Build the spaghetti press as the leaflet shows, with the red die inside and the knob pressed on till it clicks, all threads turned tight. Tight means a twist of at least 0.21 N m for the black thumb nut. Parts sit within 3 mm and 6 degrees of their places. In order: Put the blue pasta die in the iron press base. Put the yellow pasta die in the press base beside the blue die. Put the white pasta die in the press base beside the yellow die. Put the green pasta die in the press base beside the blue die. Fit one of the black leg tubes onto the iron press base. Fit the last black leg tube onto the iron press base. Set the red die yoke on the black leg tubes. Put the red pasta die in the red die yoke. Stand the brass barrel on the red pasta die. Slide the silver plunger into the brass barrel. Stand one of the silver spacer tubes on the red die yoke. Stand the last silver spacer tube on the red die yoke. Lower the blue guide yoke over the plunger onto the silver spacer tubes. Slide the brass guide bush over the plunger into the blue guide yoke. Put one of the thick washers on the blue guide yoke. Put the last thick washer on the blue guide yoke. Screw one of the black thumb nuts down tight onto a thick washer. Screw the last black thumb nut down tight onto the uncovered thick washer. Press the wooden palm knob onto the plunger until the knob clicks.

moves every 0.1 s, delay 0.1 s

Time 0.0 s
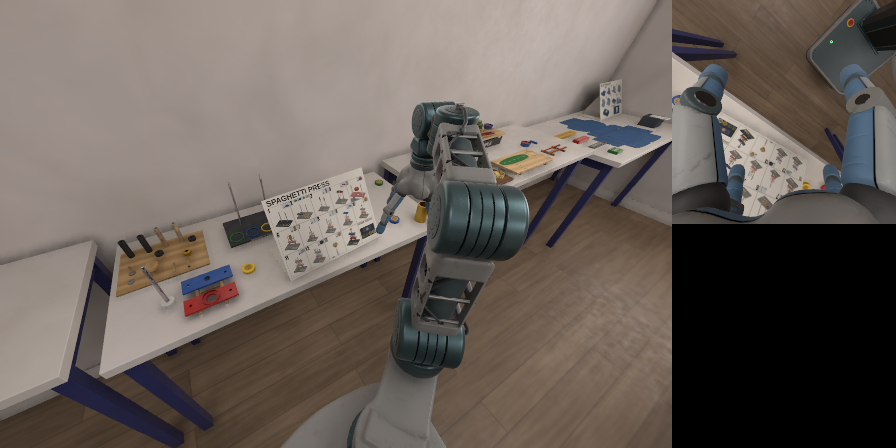C540 R552608383500600500409500459160t500407658i593500658m500593658r407500658e545552313

hold
R500497500
R500492500e500492500
R500487500e500486500
R500487500e500485500
R500493500
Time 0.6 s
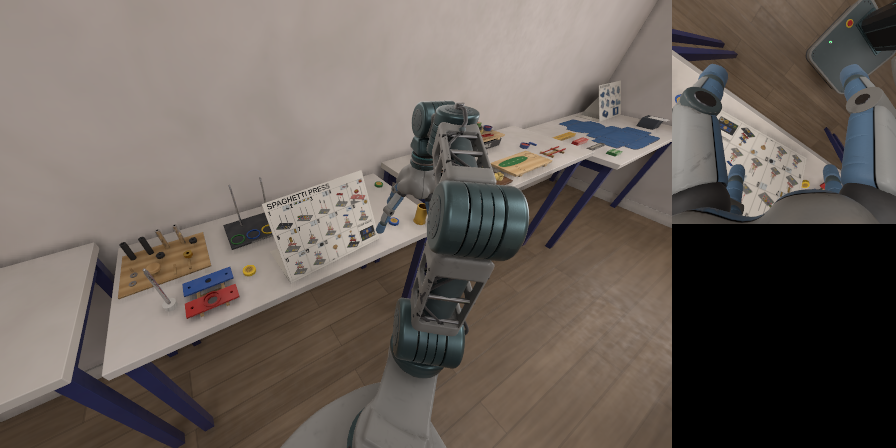C540 R552608383500600500409500459160t500407658i593500658m500593658r407500658e545552313

hold
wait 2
R500500500
hold
B500500496
B500500486
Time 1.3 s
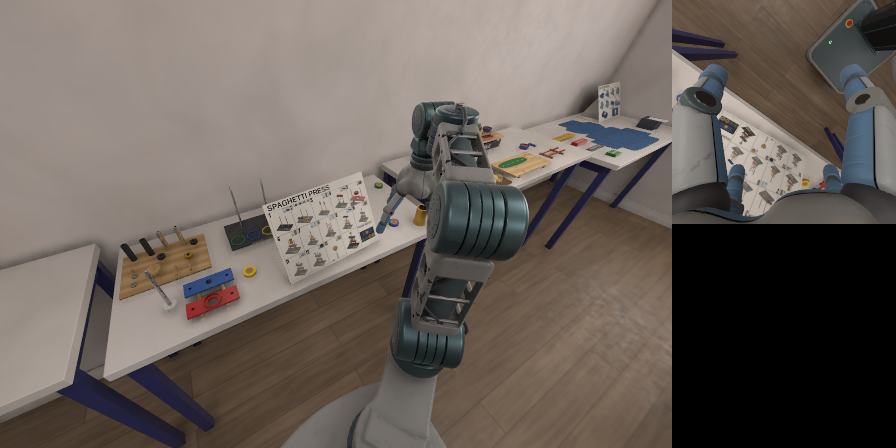C540 R552608383500600500409500459160t500407658i593500658m500593658r407500658e545552313

B501500471
R501500500 B501500456
R502501500 B501500445
B502500437
B502500432
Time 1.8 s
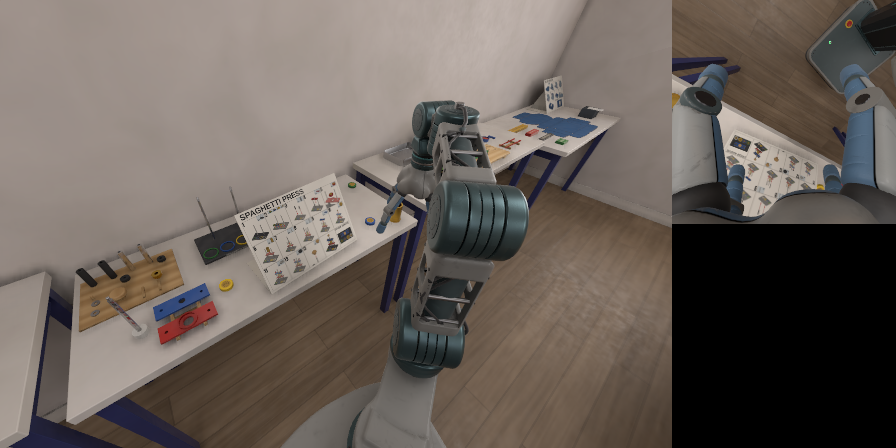C540 R552608383500600500409500459160t500407658i593500658m500593658r407500658e545552313

B502500429
B502500431
B502500436
B501500445
B501500456
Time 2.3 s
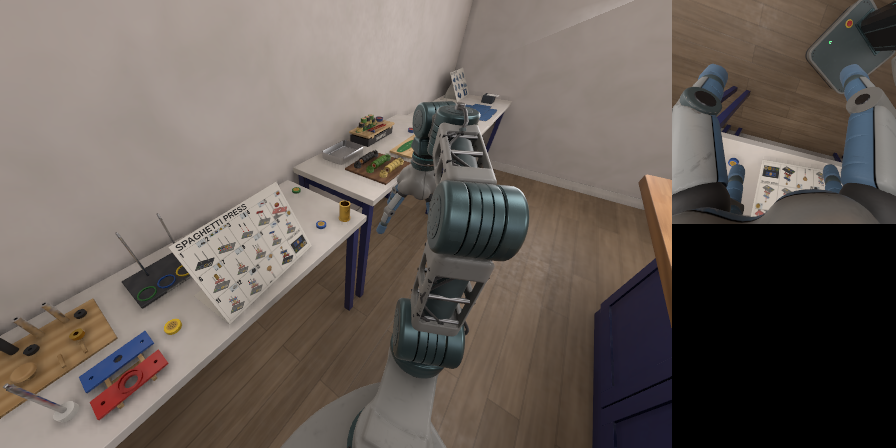C540 R552608383500600500409500459160t500407658i593500658m500593658r407500658e545552313

B501500469
R499499500 B500500484
R498499500 B503500493
B513500489
B526499474
